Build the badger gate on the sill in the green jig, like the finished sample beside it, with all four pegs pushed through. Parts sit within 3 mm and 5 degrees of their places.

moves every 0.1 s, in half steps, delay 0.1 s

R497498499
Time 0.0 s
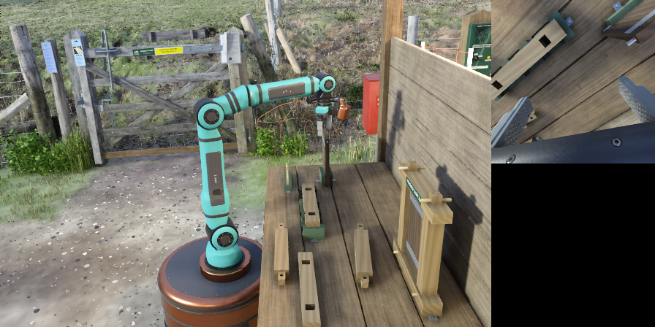C522 R579666729500600500550500587110

E506496
E516488
E524482
E520485
hold
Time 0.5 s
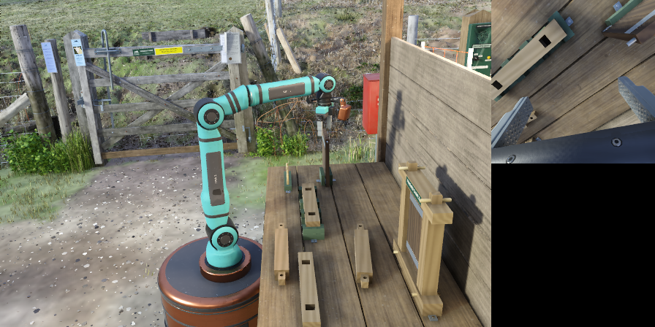C522 R579666729500600500550500587110

hold
hold
hold
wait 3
B495501500
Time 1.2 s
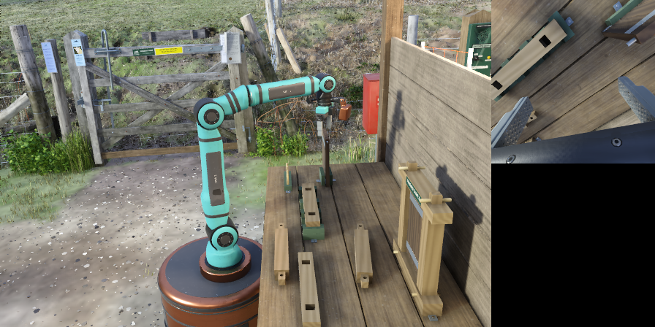C522 R579666729500600500550500587110

B487504500
B478507500
B469510500
B461513500
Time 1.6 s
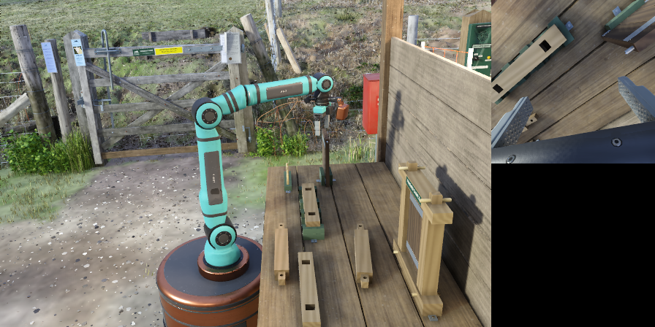C522 R575666732500600500550500587110

B454516499
B448517499
B442519500
B438520500
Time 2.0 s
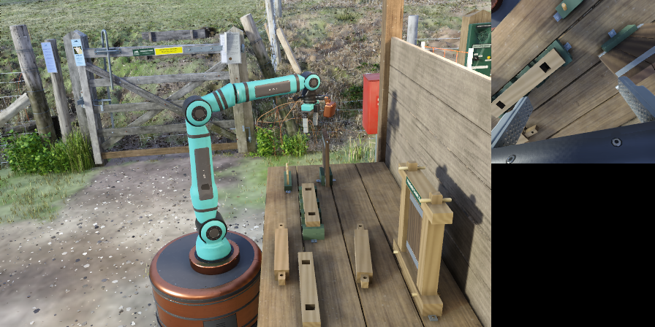C522 R562666747500600500550500586110

B435521500
B433522500
B433522500
B434522499
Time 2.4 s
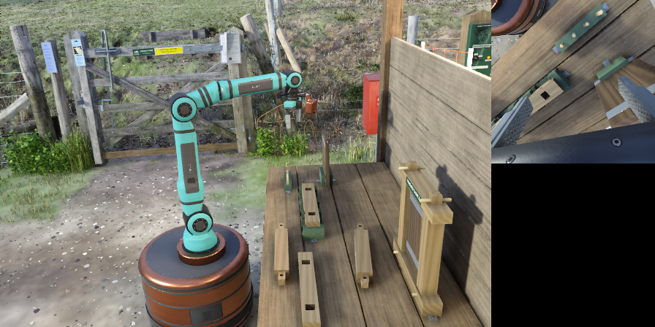C522 R543666769500600500550500587110

B436521499
B440519500
B445518500
B450516500
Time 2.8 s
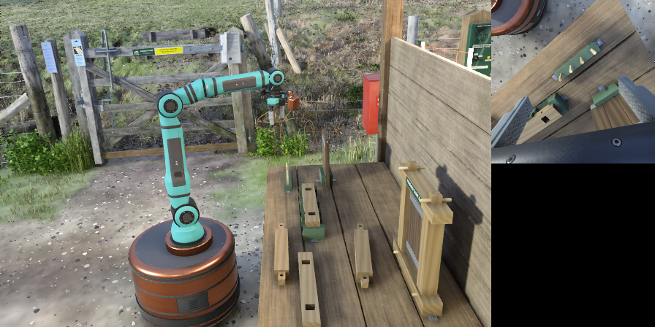C522 R524666790500600500550500586110

B457514500
B465511500
B473509500
B482506500
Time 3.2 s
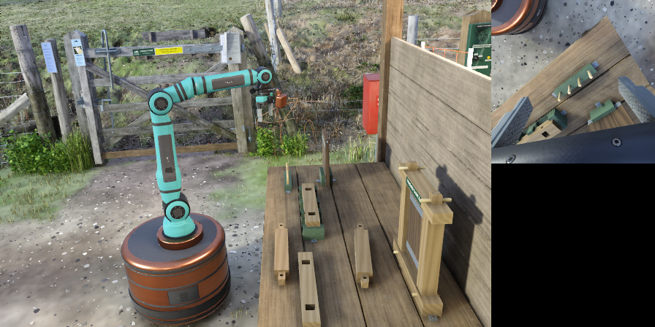C522 R510666805500600500550500586110

B491503500
hold
hold
hold
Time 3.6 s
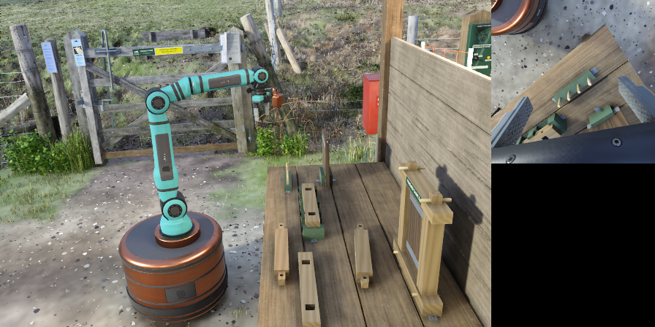C522 R507666808500600500550500586110

hold
R498504476497504499500
R500512449495508496500
R502522413493514495500
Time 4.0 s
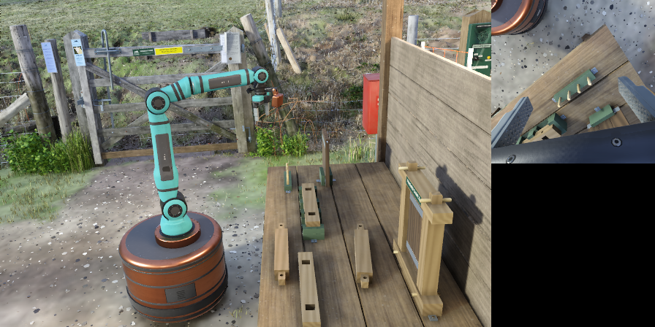C522 R507666808500600500551500586110

R504528386489518493500
R504536367486522492500
R505538355483522492500
R503540348483524493500
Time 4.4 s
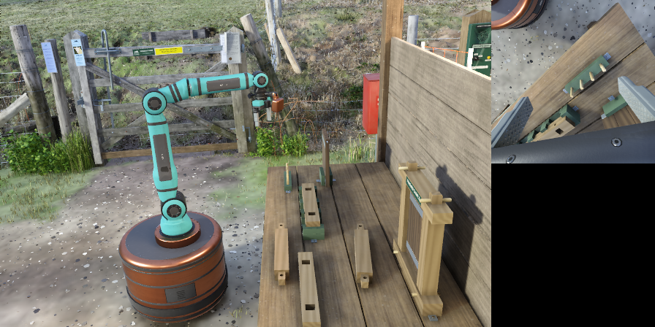C522 R508671793502600495558503582110

R504540346481524492500
R504540345482524491500
R505540344482524492495
R504540343482524492500
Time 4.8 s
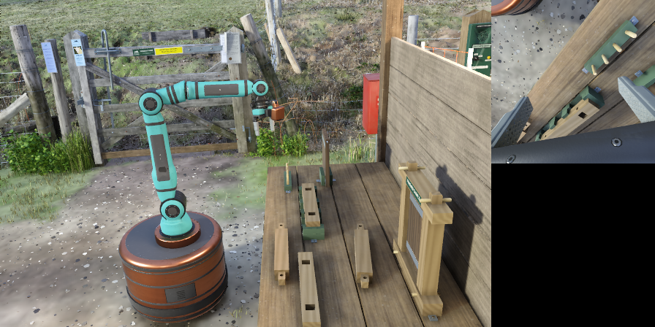C522 R509677770505599486568507573110

R503540344482524493493
R504540344483524492500
R503540345481524491496
R503540345481524492500
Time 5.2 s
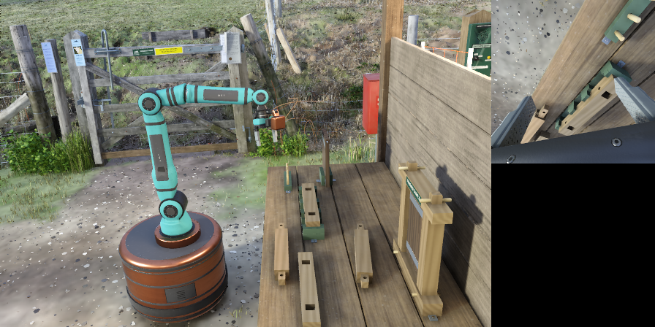C522 R510684746507597477577510563102

R503540344482524491497
R504540346481524492500
R504540345481524492497
R503540345482524491500
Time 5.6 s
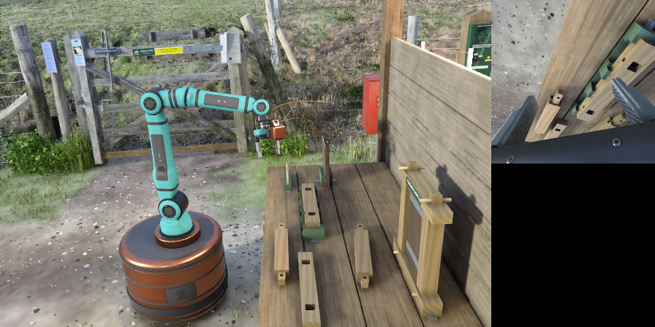C522 R511690722507594468585511551095

R504540344483524493500
R503540344484524492500
R502538346482524492496
R503540347482524492500
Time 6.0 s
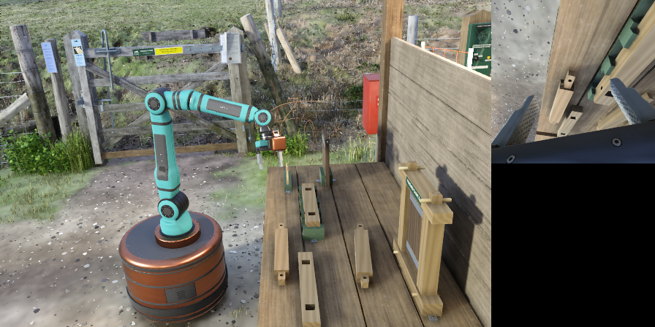C522 R512697698506591459591512539092

R502540346482524491500
R502540346484524492500
R503540346483524493500
R504540346484524491500
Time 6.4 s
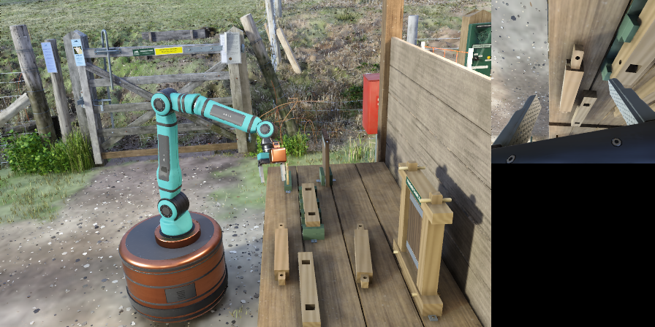C522 R513704674504587451596510526088

R503542347483522492500
R503542348483522491500
R503544348483522491500
R502546349483522492500
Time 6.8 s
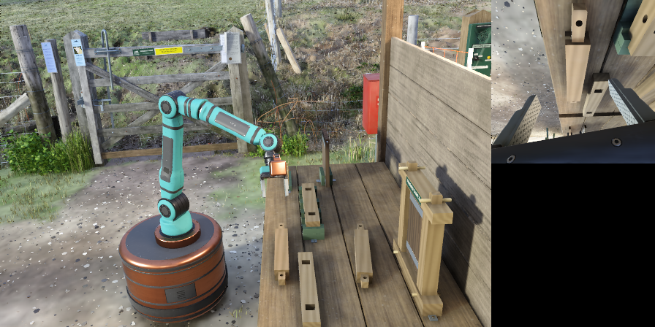C522 R513710651501583444599508513088

R503550352483522490500
R502556354485520491500
R501564362484520491500
R501570382488516492500
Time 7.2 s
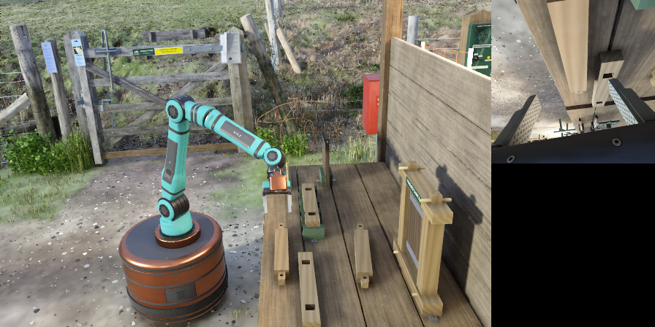C522 R514718628497578438600504501088

R500574408490512494500
R500568440
R500554466
R499534486
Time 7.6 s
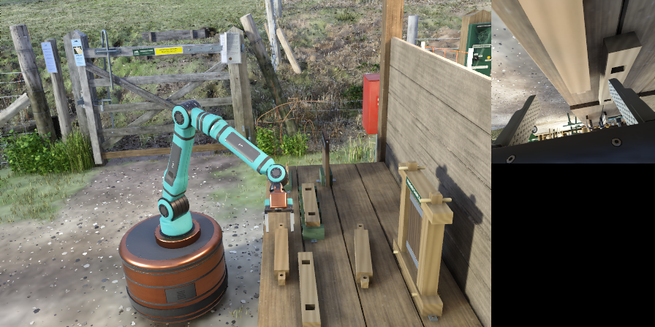C522 R514730611495575434600500493088

hold
R500506500
hold
hold
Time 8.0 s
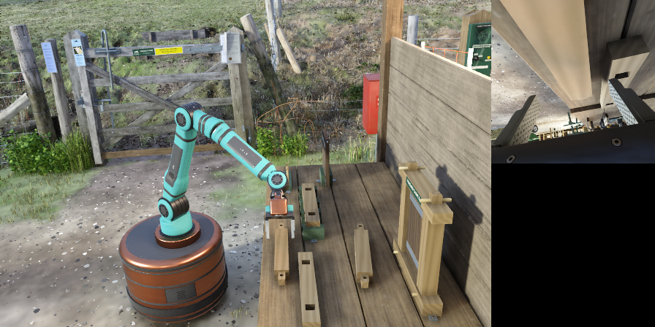C522 R514734609495574433600500493088

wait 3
R498496502
R498494502
hold
hold
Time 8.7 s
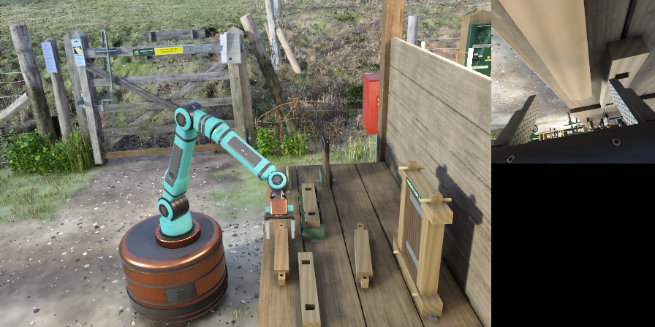C522 R514734609495574433600500493088

hold
hold
R498516498
R498536494
R499558490
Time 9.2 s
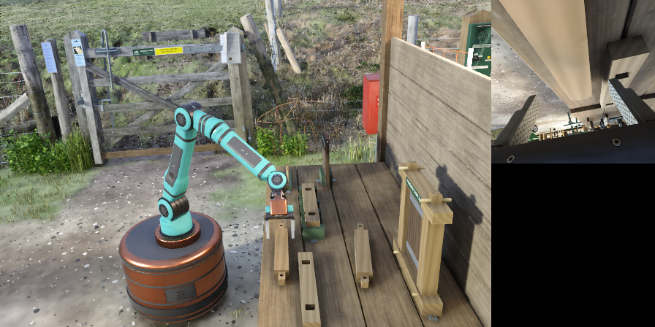C522 R514735609495574433600500493088

R499570486
R499564486
R499554488
R498538494
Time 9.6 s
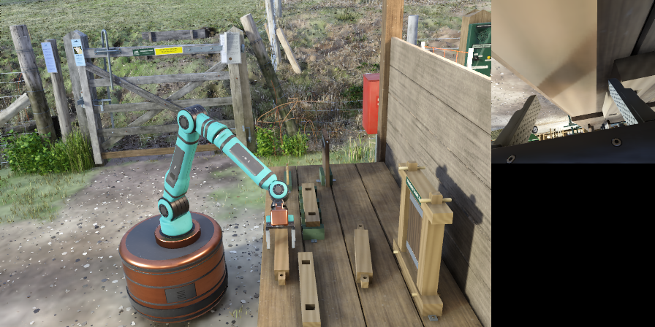C522 R514746607495574433600500493088

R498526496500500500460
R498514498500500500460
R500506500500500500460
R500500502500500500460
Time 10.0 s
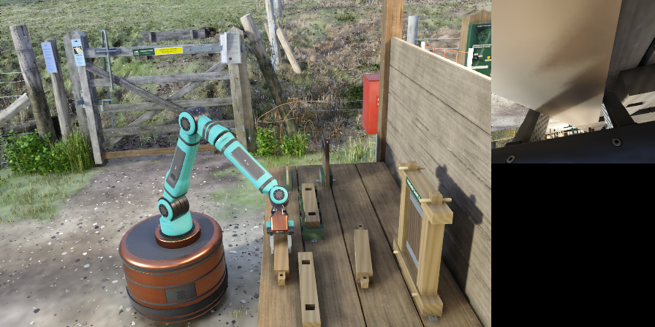C522 R514750606495574433600500493053

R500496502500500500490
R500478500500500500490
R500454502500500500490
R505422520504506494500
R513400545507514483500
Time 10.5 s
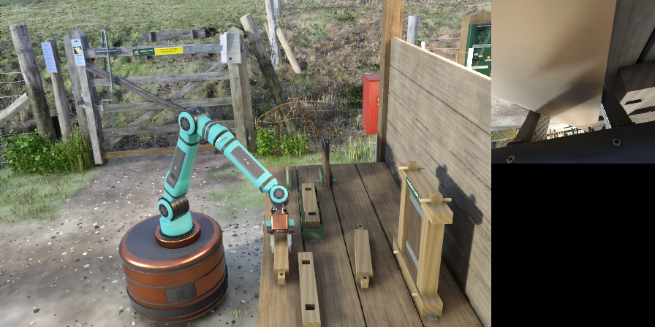C522 R514747606495575434600500493054

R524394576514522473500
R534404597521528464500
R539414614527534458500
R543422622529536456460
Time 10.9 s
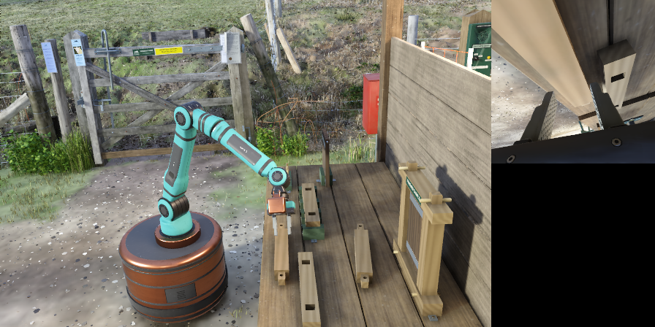C522 R517732617499580439597487481044

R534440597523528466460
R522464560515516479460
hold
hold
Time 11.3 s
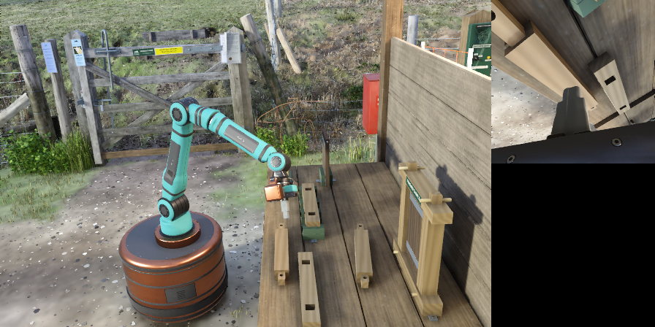C522 R522723630505586448590474465000

hold
hold
R491502482493492509500
R480508461487484520540
R467518431479472534540
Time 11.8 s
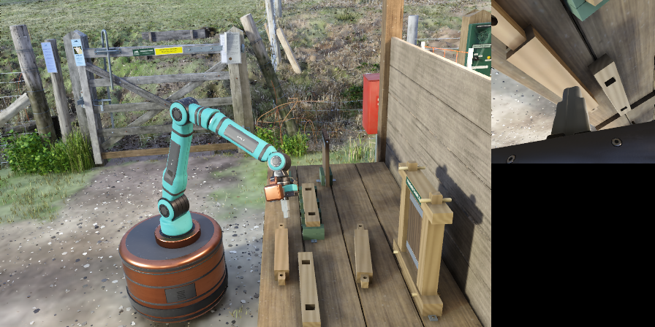C522 R523723631505586449590474465000

R458526411475466543540
R460536408473466543540
R464540418476470538540
R475542441482480525523
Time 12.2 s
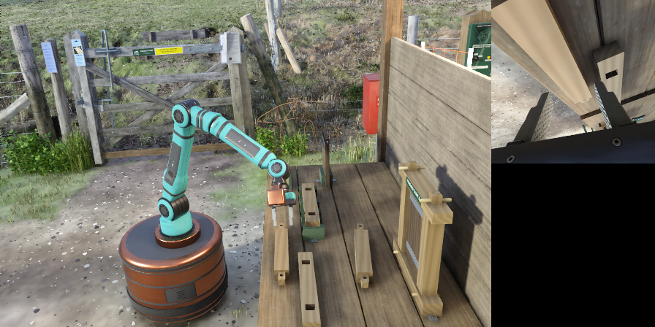C522 R518726620499581441597487480054

R485536466490488513500
R492524485
R498512496498498502500
hold
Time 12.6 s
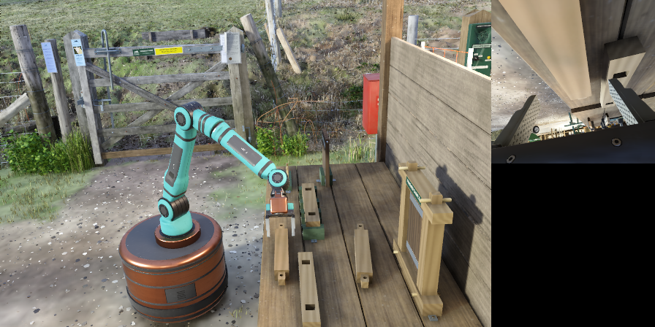C522 R514733611495574433600499492087

hold
hold
R498516494
R497534488
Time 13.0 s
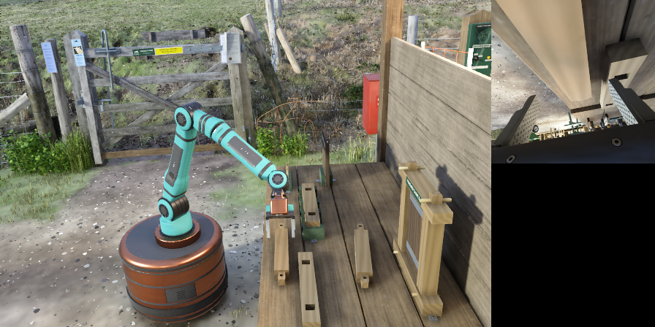C522 R514734611495574433600500492087

R499558482
R498568480
R499564484
R497554486
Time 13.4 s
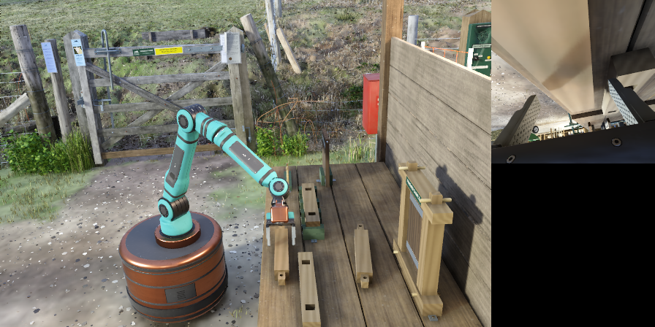C522 R514743608495574433600500492087

R497538492
R498526496500498500460
R500514498500498500460
R500506500500500500460
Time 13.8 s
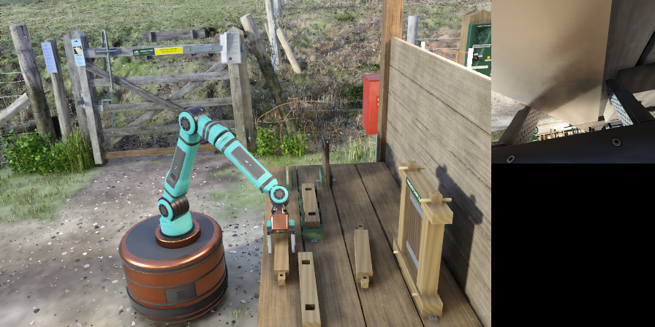C522 R514750606495574433600500493071

R500500502500500500460
R500498502500500500490
R500498502500500500490
R500496502500500500490
R498478500
R500454502
R505422520504506494500
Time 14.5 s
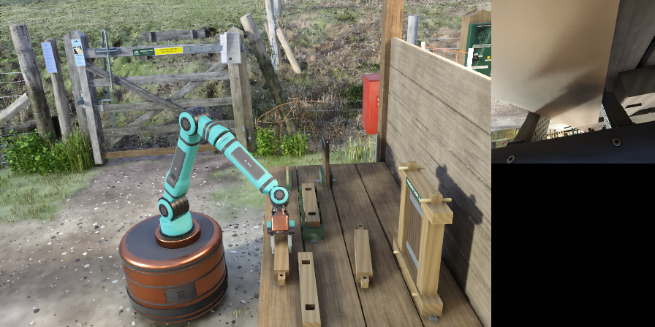C522 R514750606495575434600500493054

R513398543507514483500
R524390576514522473500
R534396599519528464500
R540408616525532458500
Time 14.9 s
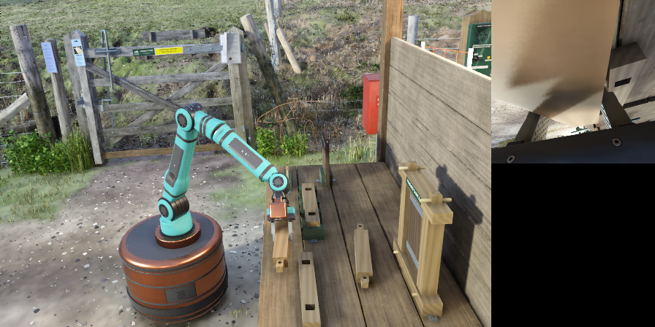C522 R516736613497578438598492485054

R544416624527536457500
R546418629531538454500
R549422632530538454500
R549424633531536452500
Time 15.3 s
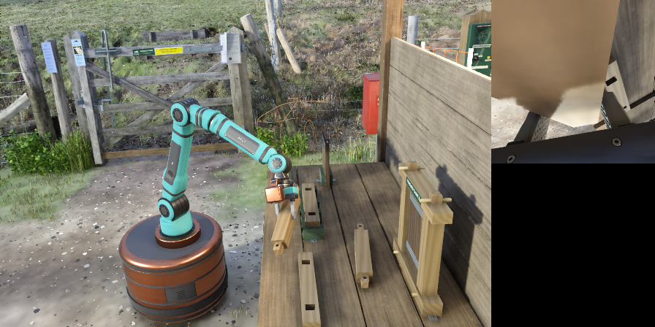C522 R523723631505586450589473464054

R549426634532536453500
R549426635534536454500
R550426634535538454500
R551426634535538454500
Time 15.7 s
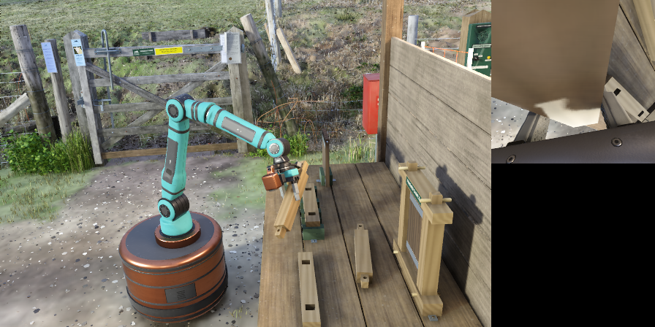C522 R531713652519591463571462441054

R550426635537538454500
R549426634537536455500
R550426634539536454500
R550426634540536454500
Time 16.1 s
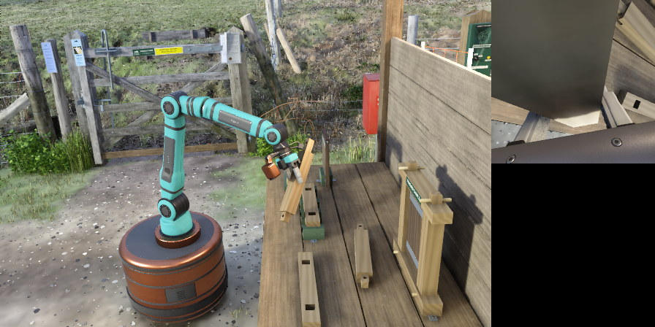C522 R539702672534591475548460421054

R550424633539536453500
R552426633540536454500
R552426633542536453500
R552432635546536454500
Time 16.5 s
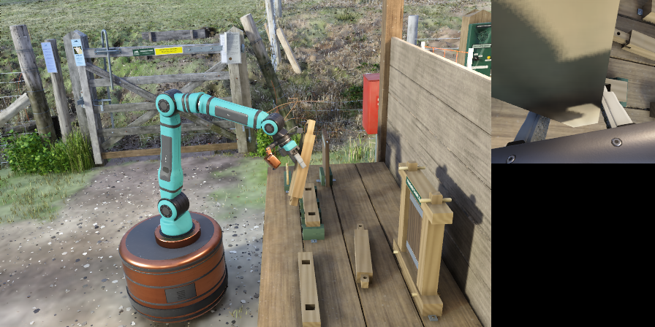C522 R547692693552584486522471407054

R549440632546536454500
R545460619544532459500
R538480601536526464500
R523506568524518474500
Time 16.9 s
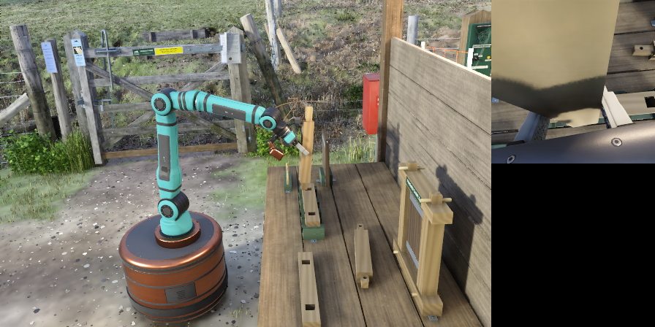C522 R555684713569572493499491400054

R511520538514510486500
R503524516
R498518504
R498510500
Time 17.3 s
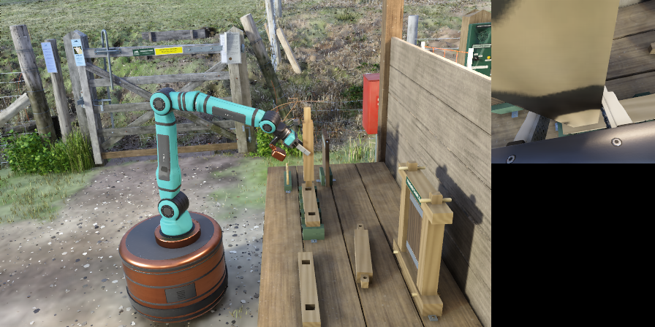C522 R558687719574567494493500400054

hold
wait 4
R496494498
hold
hold
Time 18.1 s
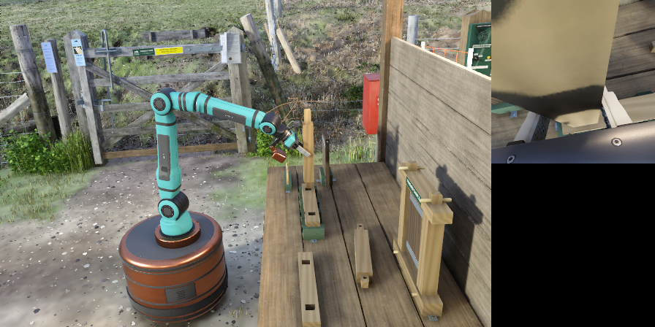C522 R558688719574567494493500400054

R496494498
R496494498500500498500
hold
hold
hold
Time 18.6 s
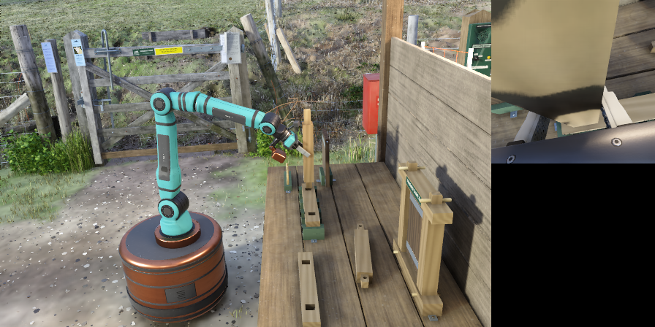C522 R558688719574567494493500400054

R500502502
R502510504
R502516504
R500518502
R500526500500500502500
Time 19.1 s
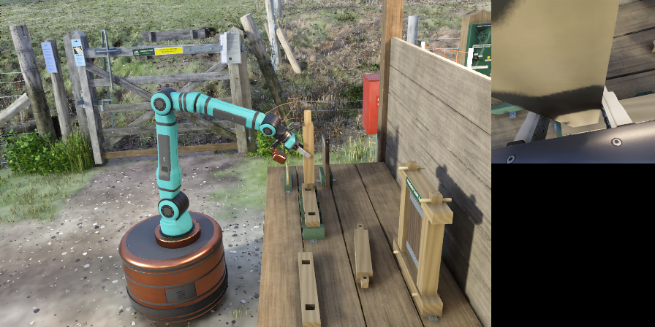C522 R558690719574567494493500400054

R500538498502502502500
R504550498
R504562498
R508568497
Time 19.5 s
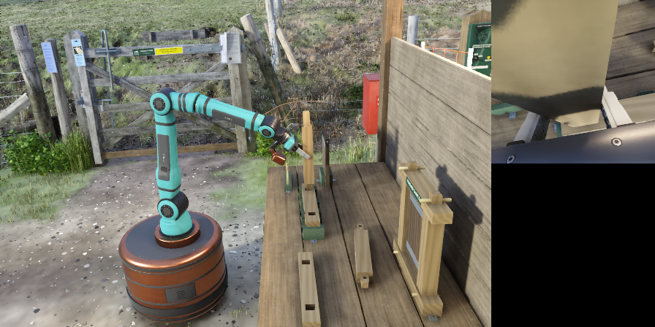C522 R558692719575566494492500400054

R508560499500500506500
hold
hold
hold
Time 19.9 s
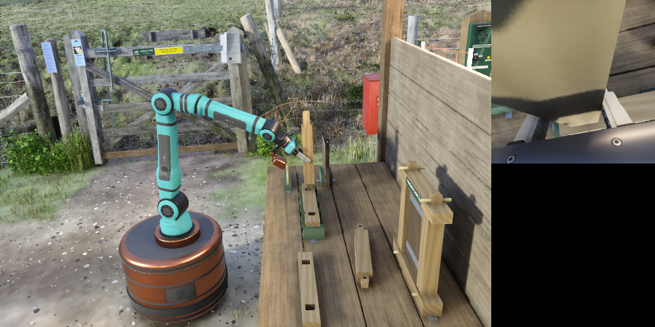C522 R558696719575566494492500400054

hold
R502518500500500504500
R500504500500500502500
R498494500
R496486498
R492480499
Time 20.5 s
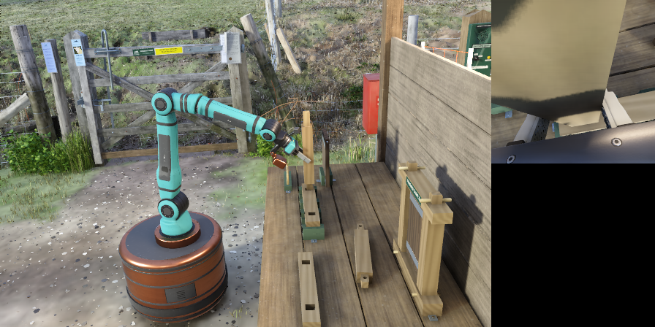C522 R558696719574567494492500400054

R490474499498498502500
hold
hold
hold
